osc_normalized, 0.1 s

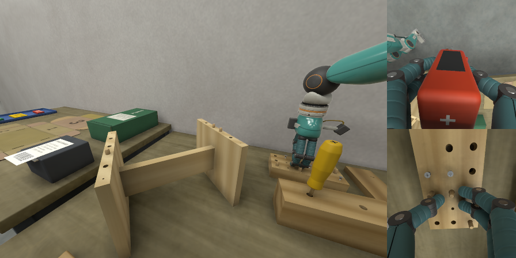R 567 -324 816, -1 -1 -100, -91 42 0, 19, tips 0 -19 146, 12 18 146, -12 17 146. L 167 527 1134, -2 1 -100, 54 84 -1, 35, tips 0 25 144, 12 -27 146, -12 -27 146. Base. Head 0 22. Camera 201 0 1069, 93 0 -38, 0 -100 0

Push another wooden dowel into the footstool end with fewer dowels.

[0.000, 0.000, -0.002, 0.000, 0.000, 0.000, 0.74, 0.000, 0.015, 0.000, 0.000, -0.015, 0.000, 0.000, -0.018, 0.001, 0.000, 0.000, 0.000, 0.000, 0.000, 0.000, 0.68, 0.000, 0.000, 0.000, 0.000, 0.000, 0.000, 0.000, 0.000, 0.000, 0.000, 0.000, 0.000, 0.000, 0.000]
